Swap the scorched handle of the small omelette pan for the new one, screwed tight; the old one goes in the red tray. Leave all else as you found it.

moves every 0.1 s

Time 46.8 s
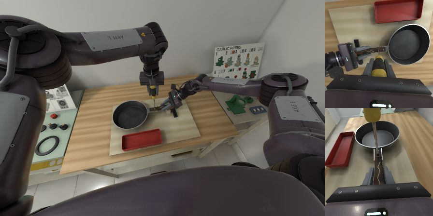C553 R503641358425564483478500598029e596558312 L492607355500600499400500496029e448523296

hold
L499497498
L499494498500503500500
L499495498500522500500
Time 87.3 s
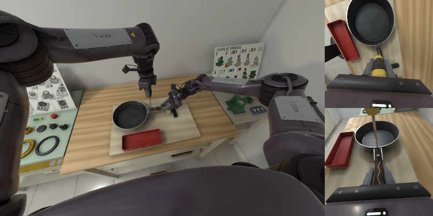C553 R503641358425564483479500598029e596558312 L485607354500600501505499600029e441520294

L500501498500447501500e506504502
L500501498500447500500e506503502
L499501498500448500500e504503502
L499501498500448500500e504504502
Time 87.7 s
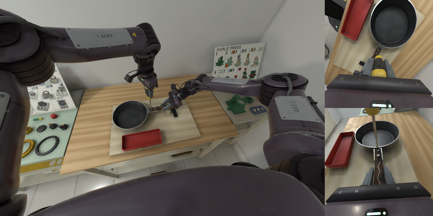C553 R503641358425564483479500598029e596558312 L486607354499600500432499573029e442520294

L499501499500448500500e504503501
L499501499500447500500e504504502
L499501499500451500500e503504502
L499501498500470500500
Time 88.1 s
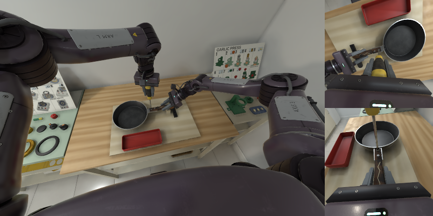C553 R503641358425564483479500598029e596558312 L486607354499600499401500513029e442521295

L499501498500489500500
hold
hold
L499497498
